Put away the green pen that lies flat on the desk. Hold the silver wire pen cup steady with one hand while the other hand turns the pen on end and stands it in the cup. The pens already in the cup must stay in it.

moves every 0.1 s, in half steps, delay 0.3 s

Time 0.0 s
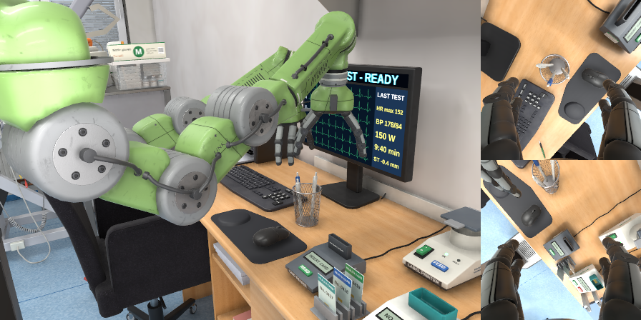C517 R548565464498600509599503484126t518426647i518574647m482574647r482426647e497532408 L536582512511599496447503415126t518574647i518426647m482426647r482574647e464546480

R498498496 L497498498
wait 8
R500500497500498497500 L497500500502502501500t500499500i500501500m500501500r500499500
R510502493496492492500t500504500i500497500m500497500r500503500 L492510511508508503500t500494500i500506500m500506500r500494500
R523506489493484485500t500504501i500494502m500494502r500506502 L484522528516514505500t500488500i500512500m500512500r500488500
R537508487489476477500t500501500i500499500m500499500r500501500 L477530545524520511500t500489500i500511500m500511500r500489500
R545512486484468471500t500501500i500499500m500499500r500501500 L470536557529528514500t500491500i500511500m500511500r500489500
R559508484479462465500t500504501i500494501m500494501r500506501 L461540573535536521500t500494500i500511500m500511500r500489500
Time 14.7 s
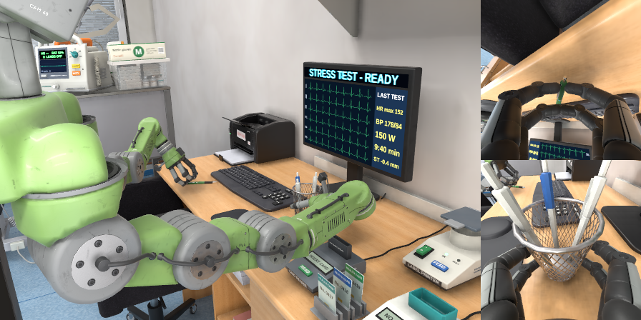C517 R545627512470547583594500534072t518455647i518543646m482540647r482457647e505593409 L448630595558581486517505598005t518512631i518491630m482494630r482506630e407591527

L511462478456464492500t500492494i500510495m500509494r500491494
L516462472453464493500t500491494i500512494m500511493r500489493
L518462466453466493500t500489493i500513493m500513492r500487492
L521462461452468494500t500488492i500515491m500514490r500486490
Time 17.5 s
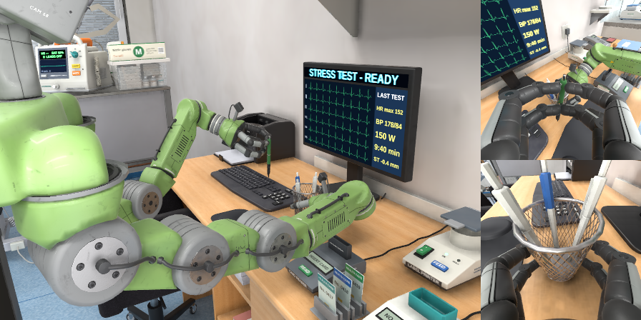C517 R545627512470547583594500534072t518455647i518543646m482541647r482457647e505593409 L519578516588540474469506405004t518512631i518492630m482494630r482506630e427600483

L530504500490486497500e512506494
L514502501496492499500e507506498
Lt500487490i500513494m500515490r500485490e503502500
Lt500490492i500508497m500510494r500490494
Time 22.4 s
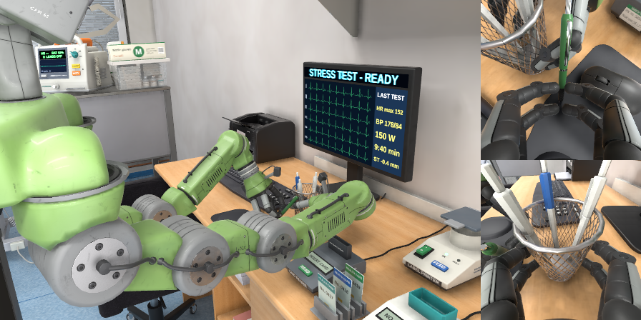C517 R545627512470547583594500534072t518455647i518543646m482541647r482457647e505593409 L521630507548585478459500409005t518512631i518490631m482491631r482509631e437609476

Lt500489492i500516488m500514489r500486489
Lt500488492i500518487m500515489r500485489
Lt500487492i500519487m500516490r500484490
hold
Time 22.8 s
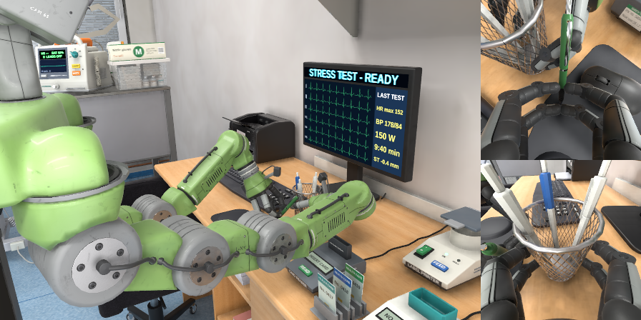C517 R545627512470547583594500534072t518455647i518543646m482541647r482457647e505593409 L521630507548585478459500409004t518511631i518491631m482494629r482506629e437609476

Lt501491495i500515491m500511494r500489494
Lt501494497i500510494m500507496r500493496
L494496501
L488490503
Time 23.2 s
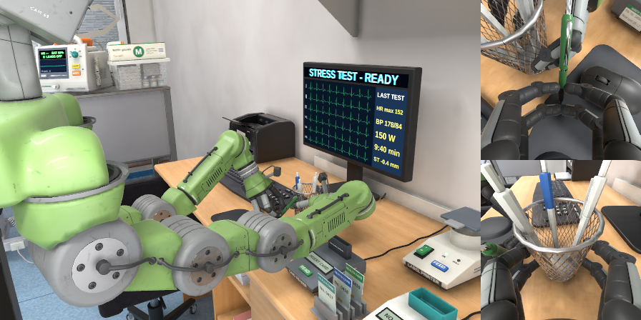C517 R545627512470547583594500534072t518455647i518543646m482541647r482457647e505593409 L521630507548585478459500409004t518511631i518491631m482494630r482506630e437609476

L477480508503502500500
L470472513507504498500
L465466521516508495500
L457460531525512493500
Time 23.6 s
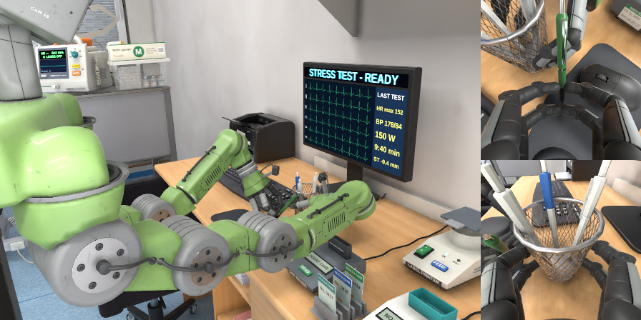C517 R545627512470547583594500534072t518455647i518543646m482541647r482457647e505593409 L519629508548585478458500409004t519511631i518491631m482494630r482506630e436608476

L449456542534516495500i500511493r500492495
L442458552538518499500t499492495i500513492m500509494r500491494e487500508
Re502500501 L438462561539516504500t499491494i500514491m500511493r500489493e491500516
L435470568539514511500t500490493i500516489m500513491r500487491
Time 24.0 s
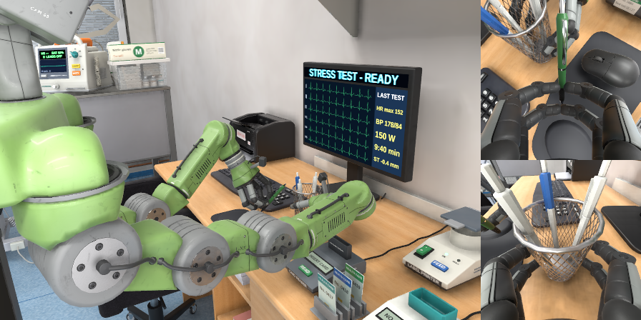C517 R545627512470547583594500534072t518455647i518543646m482541647r482457647e505593409 L511621515550586487452515413004t519511631i518491631m482494630r482506630e433607476

L433480575537512517500t500488492i500518488m500514490r500486490e494486515
L431490576535510523500i500519487m500516489r500484489e495482514
Re502490501 L433498577531508528500e498480513
L436508577528508533500t500487491e506488519
